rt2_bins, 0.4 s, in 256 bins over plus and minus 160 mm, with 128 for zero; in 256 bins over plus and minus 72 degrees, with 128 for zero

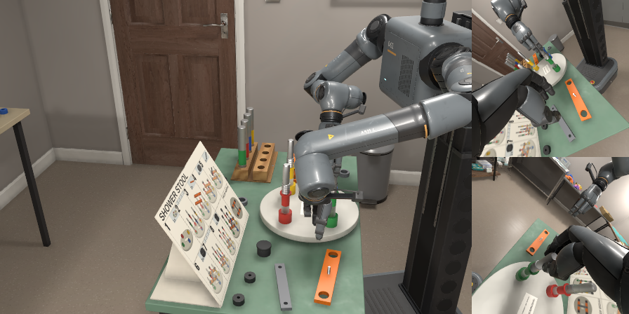R 351 119 221, 0 2 -100, 34 94 2, 11, tips 17 32 123, 25 61 125, 6 57 124, -14 43 57. L 481 401 233, 0 0 -100, 32 95 0, 36, tips 16 -20 124, 26 -73 125, 6 -73 124, -13 -40 66. Base. Camera 800 1314 916, -12 -88 -46, -99 15 -3

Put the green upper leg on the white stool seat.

0 128 129 120 128 128 128 255 128 128 128 128 128 128 128 128 128 128 128 128 128 128 128 128 128 128 158 128 128 128 128 128 128 128 128 128 128 128 128 128 128 128
